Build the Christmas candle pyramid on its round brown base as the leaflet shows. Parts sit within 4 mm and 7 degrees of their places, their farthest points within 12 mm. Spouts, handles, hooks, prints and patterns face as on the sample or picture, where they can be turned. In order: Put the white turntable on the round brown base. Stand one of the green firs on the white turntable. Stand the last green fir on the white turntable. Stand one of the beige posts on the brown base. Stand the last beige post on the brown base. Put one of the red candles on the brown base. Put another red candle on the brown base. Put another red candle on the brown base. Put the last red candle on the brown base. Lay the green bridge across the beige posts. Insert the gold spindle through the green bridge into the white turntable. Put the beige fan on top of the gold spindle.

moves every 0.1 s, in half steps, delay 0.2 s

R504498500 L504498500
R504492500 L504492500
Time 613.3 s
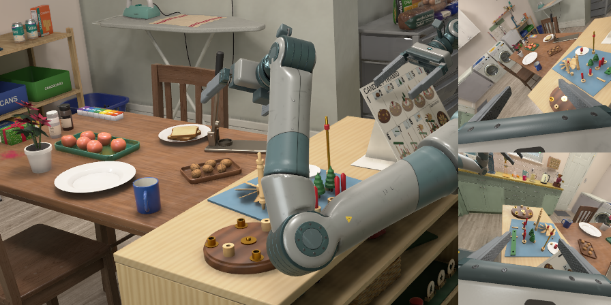C520 R601657767421543456448491585128e708672747 L491620639458552574590536526128e517653539

R502480500e496480500 L504478500e500480500
R502462498e496462500 L502460498e500462500
R502444498e496446500 L504442498e500444500
R504434498e496440502 L504434498e498436500
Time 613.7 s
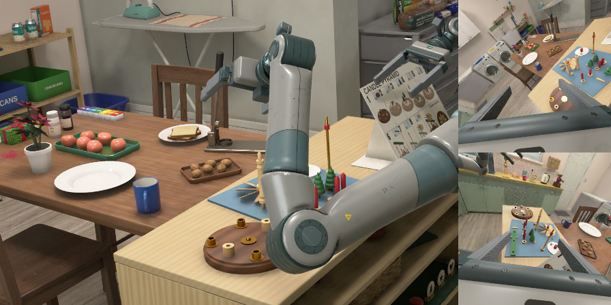C520 R601654767421543456448491585128e707669747 L491617640458552574590536526128e517650539

R504436500e496442502 L504436498e498438500
R504444500e496446500 L504442500e498444500
R504450500e498450500 L504448500e500448500
R502458498e498456498 L504458500e502458500
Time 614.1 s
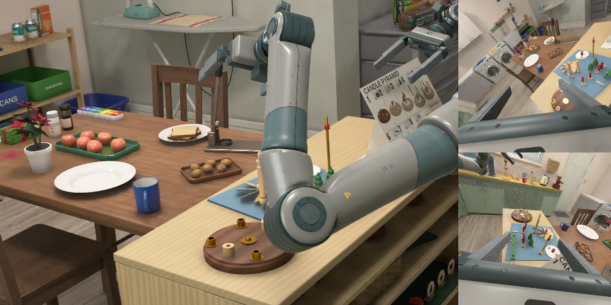C520 R601643767421543456448491585128e707659747 L491606639458552574590536526128e516640540

R504474498e500470498 L504474500e504474498
hold
hold
R502498500
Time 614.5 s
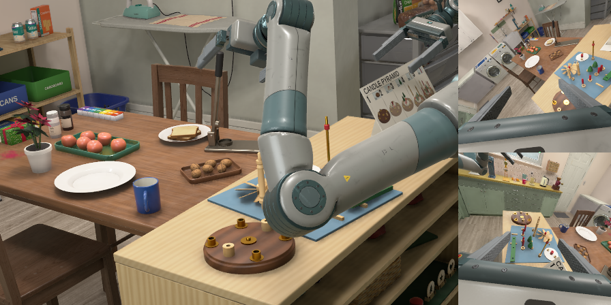C520 R601638767421543456448491585128e708653747 L492601639458552574590536526128e517634539

R502496500
hold
hold
L504496498 B500502506
B500506518
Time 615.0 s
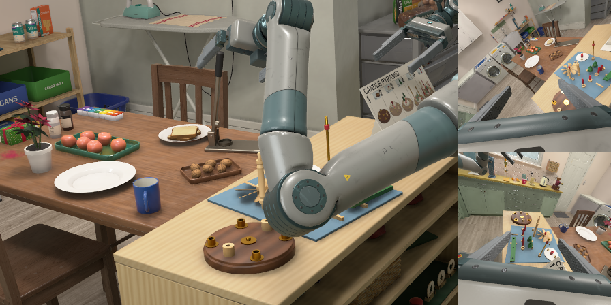C520 R601638767421543456448491585128e708653747 L491601640458552574590536526128e517634539

B500511533
B500515546
B500519557
B500522565
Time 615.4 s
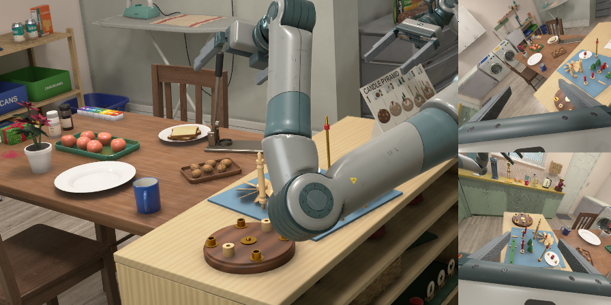C520 R588638761424543450442491581128e691653748 L487601626452552571587536532128e520634524

B499524571
B499524574
B499524574
B499523571
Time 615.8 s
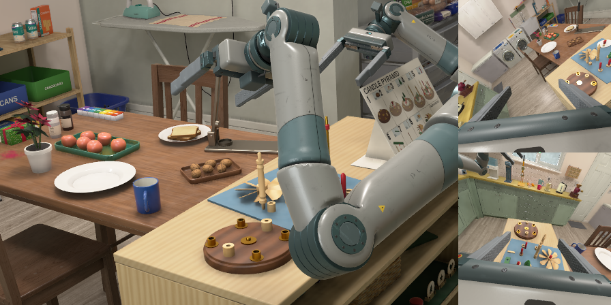C520 R550638736436543436427492568128e652653744 L478601584439552560579536549128e531634489

B499521566
B499518557
B500515546
B500511534
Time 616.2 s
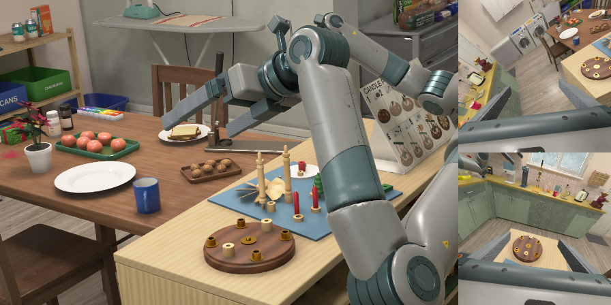C520 R517638702451543425414491551128e618653733 L478601539428552547568536564128e549634459

B500506520
hold
hold
hold
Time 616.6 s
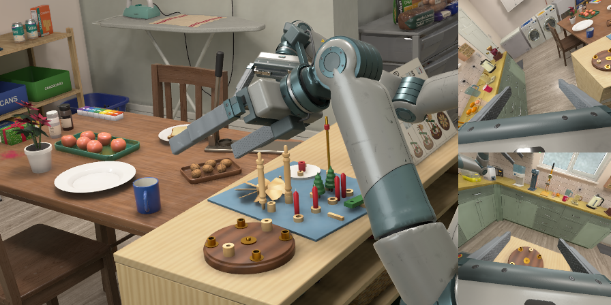C520 R506638687457543421410491543128e606653727 L481601520425552540562536570128e556634450

hold
hold
hold
hold
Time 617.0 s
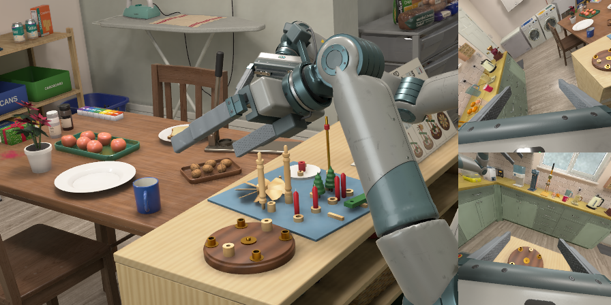C520 R506638688457543421410491544128e606653728 L481601521425552540562536570128e556634450

hold
R504502506500502500500
R507506511502504498492
R510516525503510494500
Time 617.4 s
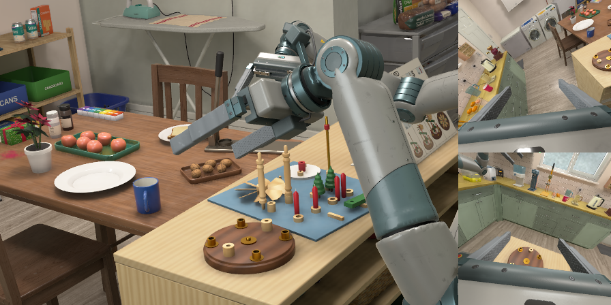C520 R506638687457543421410491544128e606653727 L481601521425552540562536570128e556634450

R514526543505514488493
R519540563507522483500
R522548574508526479493
R525554584510532475500
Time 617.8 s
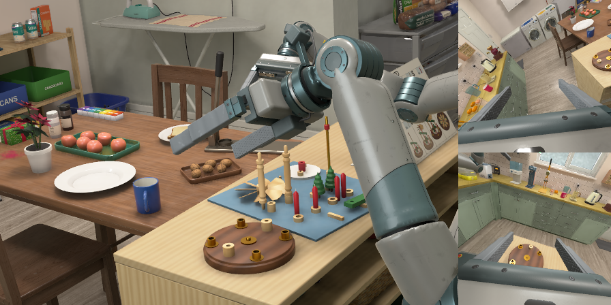C520 R507642692454547424413495549113e611653730 L481601521425552540562536570128e556634450

R525556588510532475493
R525558588510534473500
R525558588510534473494
R527556588510534473500
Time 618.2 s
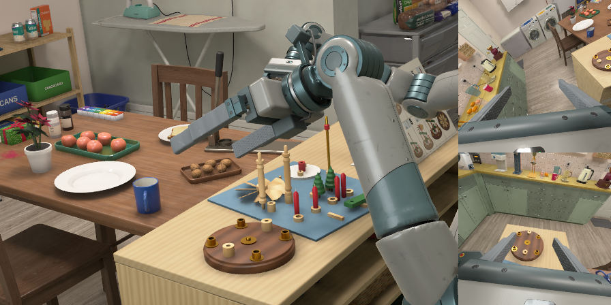C520 R511651707449558436423504564099e620653736 L481601521425552540562536570128e556634450

R527556588512534475494
R527556586512534475500e525494514
R529554586512534473493
R529554584512534473500
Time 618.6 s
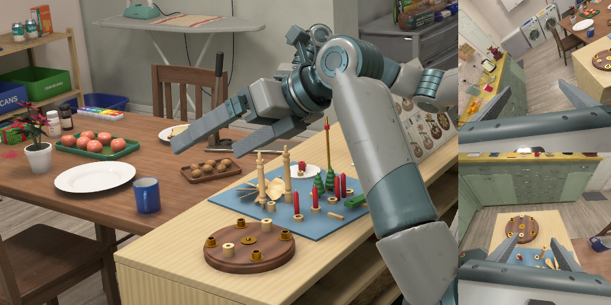C520 R515662722448570451440510579087e626651739 L481601521425552540562536570128e556634450

R529554584512534473494
R529554584512534475500
R529554586510534473493
R531554586510534473500
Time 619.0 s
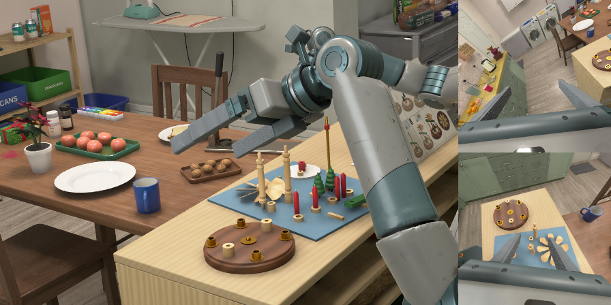C520 R520671737451581466459513590074e630649741 L481601521425552540562536570128e556634450

R531554586512534473493
R531554586512534475500
R533554586512534475493
R535554587512534473500
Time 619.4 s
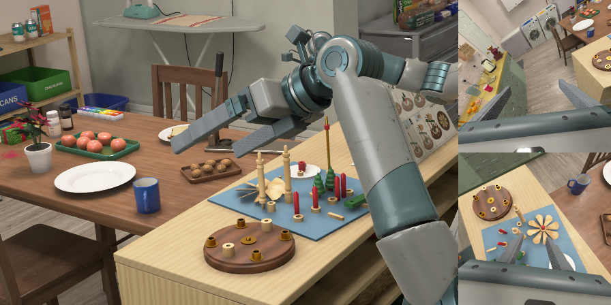C520 R525681752460589480480513597060e630647743 L481601521425552540562536570128e556634450

R535554587512534473494
R533554586512534473500
R533552584512532475500
R530546574510528479500
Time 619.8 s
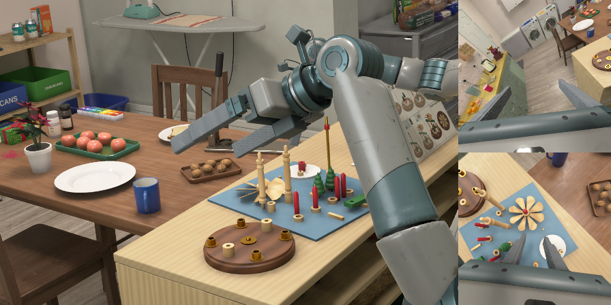C520 R531691767472596493503508600047e627644742 L481601521425552540562536570128e556634450

R525536562509522483500
R517524541505514490500
R512514525503510494497
R507506513504504496497
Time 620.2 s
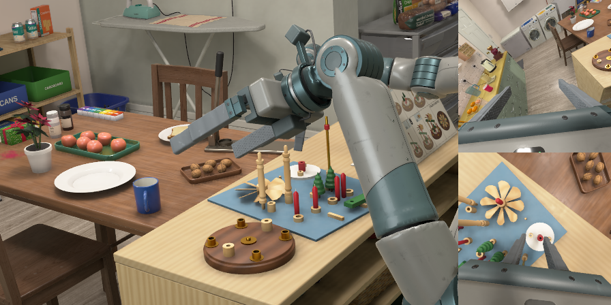C520 R535699778483599501518502598047e623643741 L481601521425552540562536570128e556634450

R504502504502502498497
hold
hold
hold
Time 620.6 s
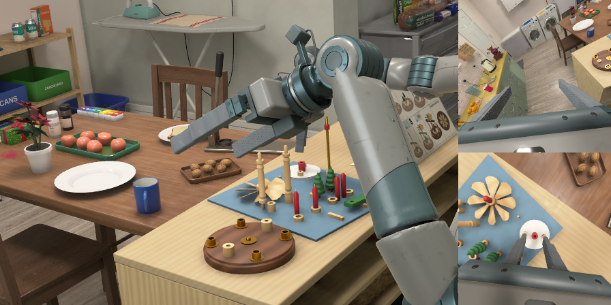C520 R536701781487599503522500598044e621642740 L481601521425552540562536570128e556634450

hold
hold
hold
R504496500
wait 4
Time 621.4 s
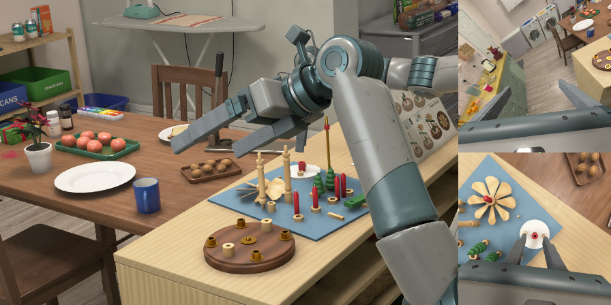C520 R536700781487599503522500598044e621642741 L481601521425552540562536570128e556634450

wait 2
R504508500
R504518500
R506536501
R504548502
R502554502
R498552502
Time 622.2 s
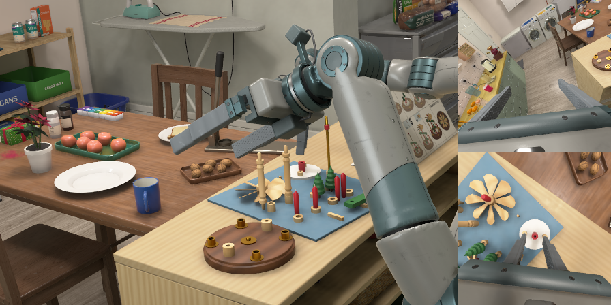C520 R537705781487599503522500598044e621644740 L481601521425552540562536570128e556634450

R498542500
R498528500
R500514500
hold
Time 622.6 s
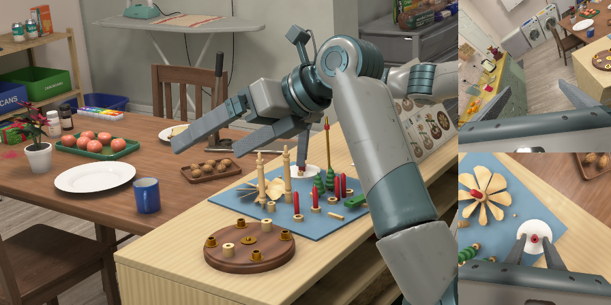C520 R536713782487599503522500598044e620647738 L481601521425552540562536570128e556634450

hold
hold
R504498500500500500460
R504498500500500500460
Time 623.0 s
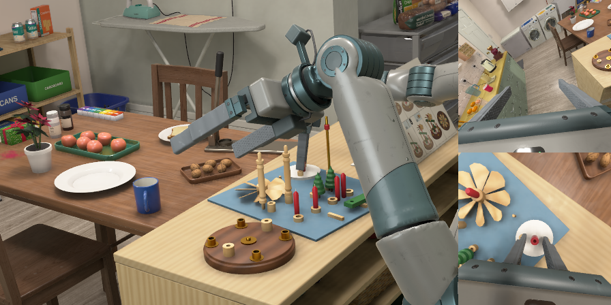C520 R536715782487599503522500598044e619647738 L481601521425552540562536570128e556634450

R504498500500500500474
hold
hold
R502492500
R502484500
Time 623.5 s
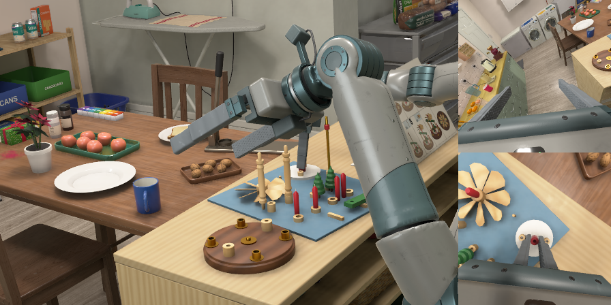C520 R536715782487599503522500598020e620647738 L481601521425552540562536570128e556634450

R498466494502498500500e494494499
R491450487500496502500
R479436470500490500500
R466426455500486500500
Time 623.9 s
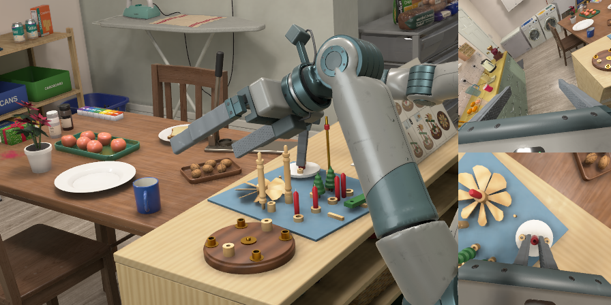C520 R535710781487599503521500598020e620646738 L481601521425552540562536570128e556634450

R453420438500480500500
R444418426500478500500
R437416421500476500500
R437416421500474500500
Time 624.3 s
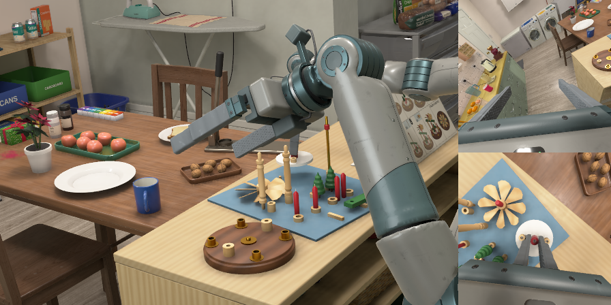C520 R528697772486599502511499599020e615642738 L481601521425552540562536570128e556634450

R437414419498474500500
R437414419498474500500
R437414419500474500500
R439416419500474500500
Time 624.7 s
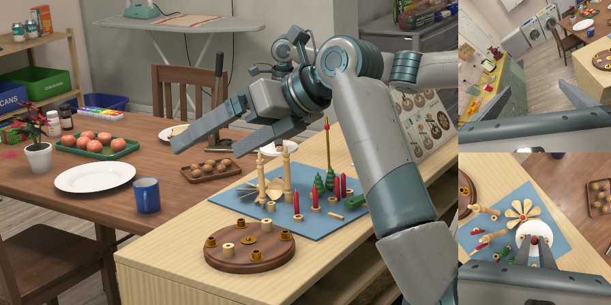C520 R516683758486599499495500600020e605634734 L481601521425552540562536570128e556634450

R443422422500476500500
R449430424500478500500e442460455
R457444423500478500500e450468458
R463456419500476502500e453480462
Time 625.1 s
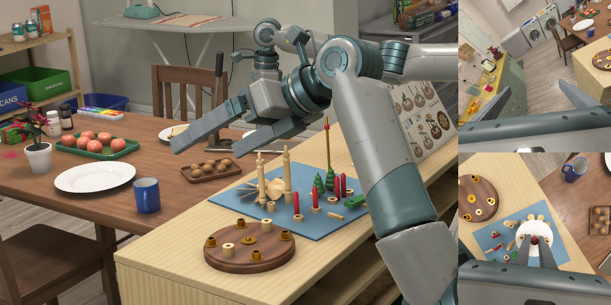C520 R505669744487599498480500598020e594626727 L481601521425552540562536570128e556634450

R466470407498474500500
R467480394498470500500
R470492386498470500500
R476504386500470500500
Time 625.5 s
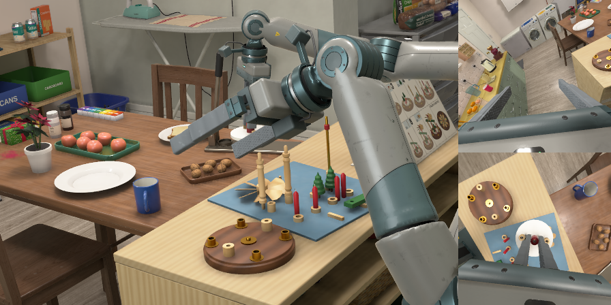C520 R498663728487599495465500594020e587623721 L481601521425552540562536570128e556634450

R487524389500470500500
R495540392498472500500
R499558396498474500500
R501572398498474500500e489562467
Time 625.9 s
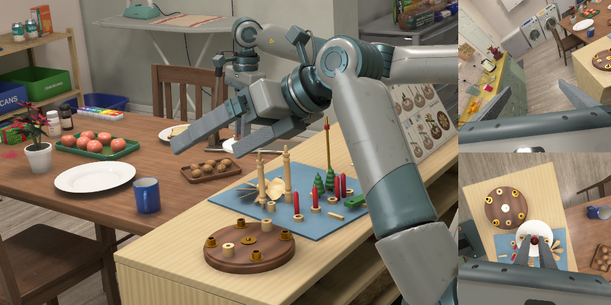C520 R494667708488599493449500586020e583627716 L481601521425552540562536570128e556634450

R501580398500474500500
R501584398500474500500
R502584400498476500500
R502584402498476500500
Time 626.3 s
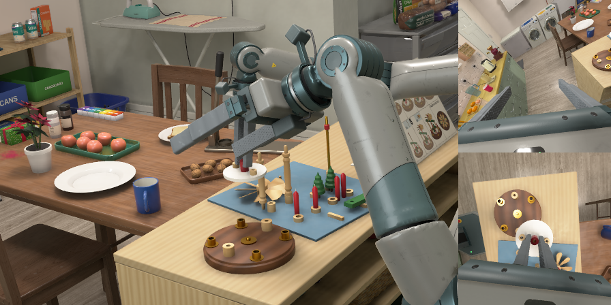C520 R494680690489599492436500577020e581637710 L481601521425552540562536570128e556634450

R502580405498478502500
R503578413500478502500
R504570431500482500500
R504558450500488500500
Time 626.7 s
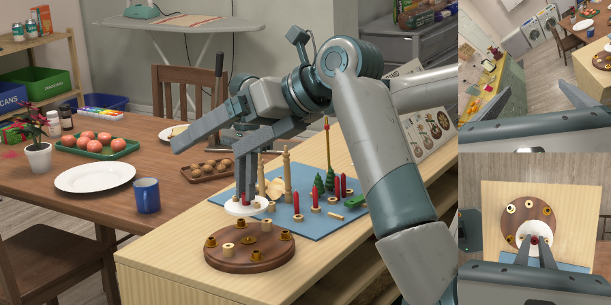C520 R493695674490599490426500567020e580646704 L481601521425552540562536570128e556634450

R504544472
R503528488498496502500
hold
R502504502
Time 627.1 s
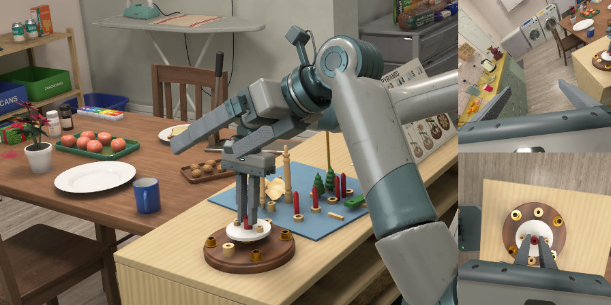C520 R493704667491599489422500563020e579651700 L481601521425552540562536570128e556634450

R502498500500500500500
hold
hold
hold
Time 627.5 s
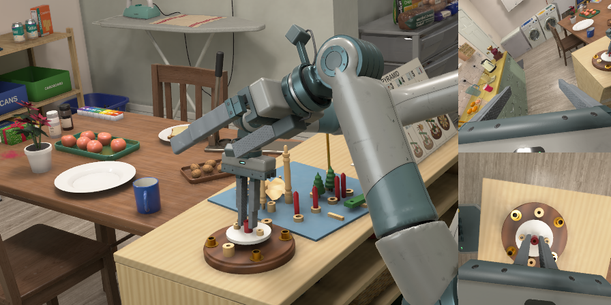C520 R493705667491599489422500563020e580651700 L481601521425552540562536570128e556634450

hold
hold
R504496504
hold
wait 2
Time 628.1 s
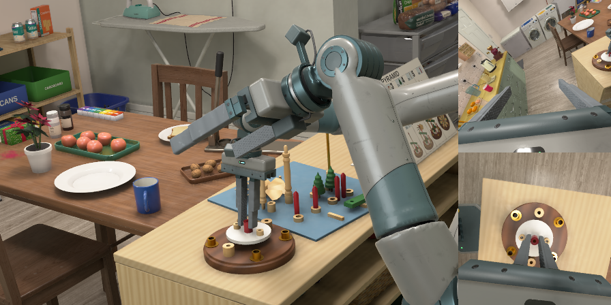C520 R493705667491599489422500563020e580651700 L481601521425552540562536570128e556634450

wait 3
R502502500
R500508500502500500500
R500514500e495510484
R500516500
R502516502
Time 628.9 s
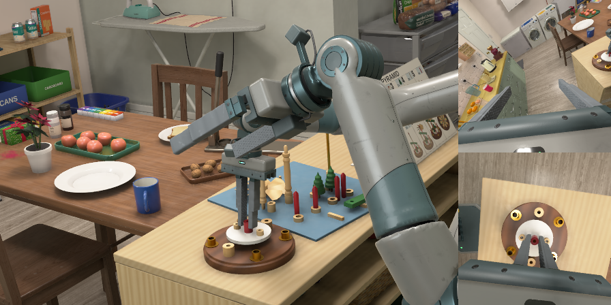C520 R493705667491599489422500563020e580651700 L481601521425552540562536570128e556634450

R502514502
R502510502
hold
hold
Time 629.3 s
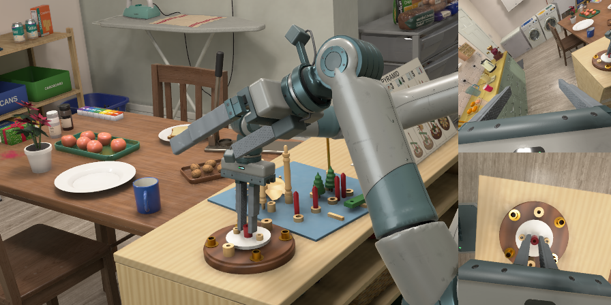C520 R493709667491599490422500563020e580654698 L481601521425552540562536570128e556634450

hold
R502500500500500500521
hold
R502498500
hold
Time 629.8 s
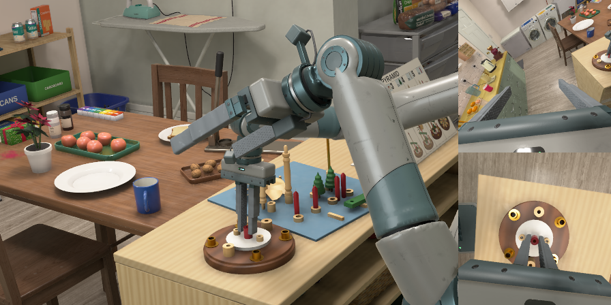C520 R493709667492599490422500563041e580654698 L481601521425552540562536570128e556634450

R504496502
hold
hold
hold
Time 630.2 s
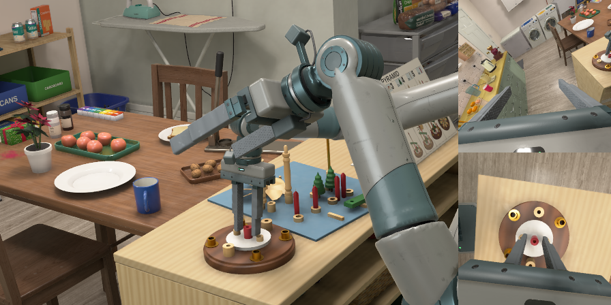C520 R493709667491599490422500563041e580654698 L481601521425552540562536570128e556634450

R504492502
R504482502
R506464505
R511450511498502502500
R522444522498504504500
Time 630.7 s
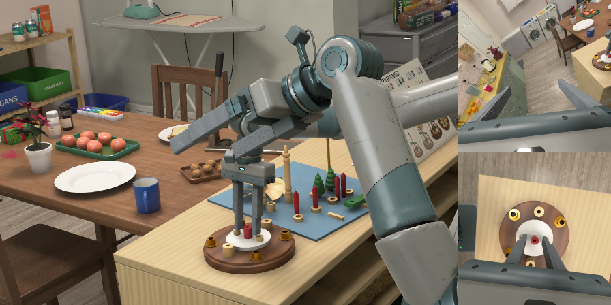C520 R493708667491599490422500563041e580653699 L481601521425552540562536570128e556634450

R533446535495506506500
R549460554493508509500
R562474571489512511500
R573486582487514515500e595538584
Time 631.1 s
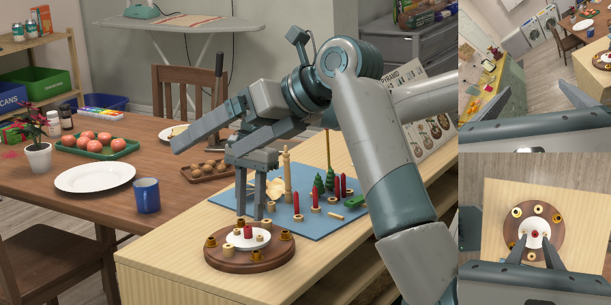C520 R497699671488599488424498565041e585651708 L481601521425552540562536570128e556634450

R580490590485516517503e611542585
R582492593485516517500e621540582
R582492595485516517500e627534576
R582494595485516517500
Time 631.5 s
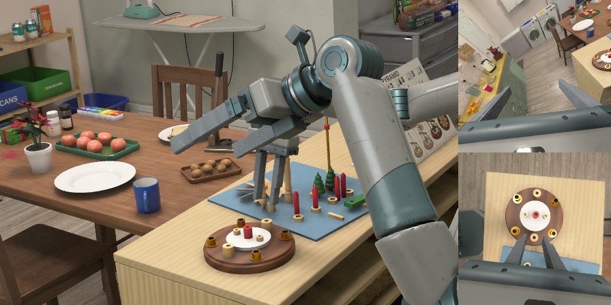C520 R509696686478596483430497571044e604658723 L481601521425552540562536570128e556634450

R582494595485518517500
R582492595485518517500
R582492595486516519500
R582492595486516519500
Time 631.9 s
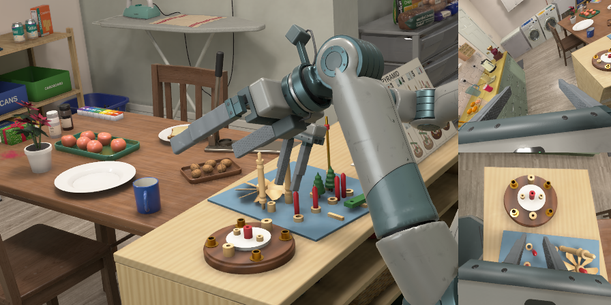C520 R523695702465591478438496578044e628663734 L481601521425552540562536570128e556634450

R582492597486516519500
R582492597485518517500
R582494597485516517500
R582498595487516517500
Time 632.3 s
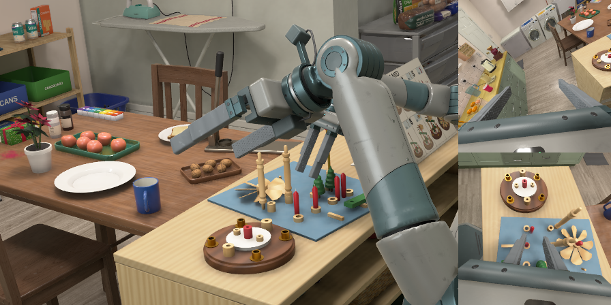C520 R537694719453584474447496585044e653662741 L481601521425552540562536570128e556634450

R578502592487516517500
R571512582489514515500e604490497
R560522573489512513500
R547532556493510511500
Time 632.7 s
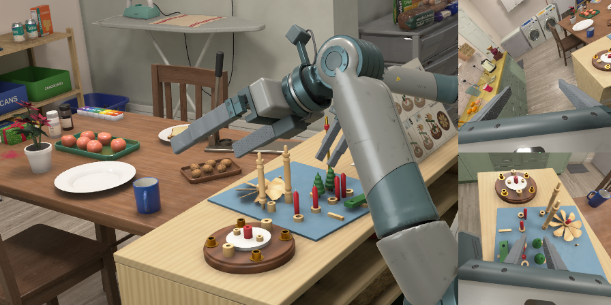C520 R551694735442577473456498590044e675659743 L481601521425552540562536570128e556634450

R536536543495508508500
R524530526497506506500
R515520517
R508510505
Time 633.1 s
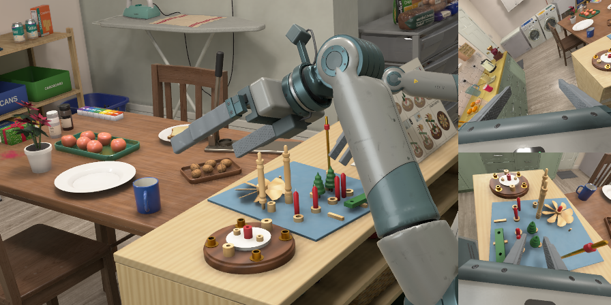C520 R559699745435571473461500592044e685660741 L481601521425552540562536570128e556634450

hold
hold
hold
hold
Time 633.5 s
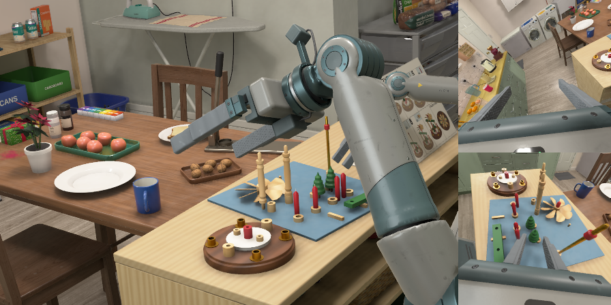C520 R560701746434571473462500592044e686660740 L481601521425552540562536570128e556634450

hold
hold
R500498498
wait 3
R496504496
R489512493
R479524490
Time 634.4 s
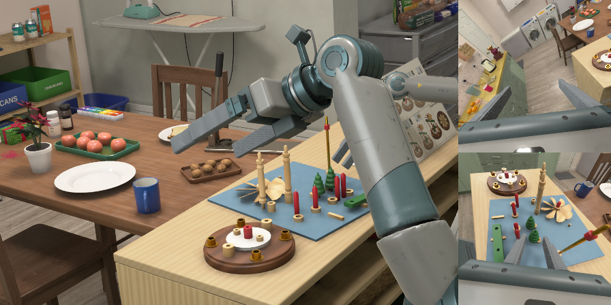C520 R560701746435571473462500592044e686660740 L481601521425552540562536570128e556634450

R471534486
R467536487
R469536485
R475526488
